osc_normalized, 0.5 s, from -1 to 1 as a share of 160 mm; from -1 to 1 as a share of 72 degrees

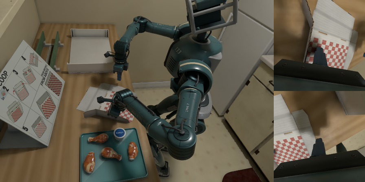R 402 54 49, -1 -1 -100, -2 -100 1, 0. L 386 278 17, 35 -32 -88, -1 -94 33, 0. Base. Camera 225 865 737, 6 -73 -68, -98 -18 12

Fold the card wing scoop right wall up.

[-0.006, 0.030, -0.240, 0.003, 0.002, 0.000, 1.00, 0.000, 0.000, 0.000, 0.000, 0.000, 0.000, 0.98, 0.000, 0.000, 0.000]
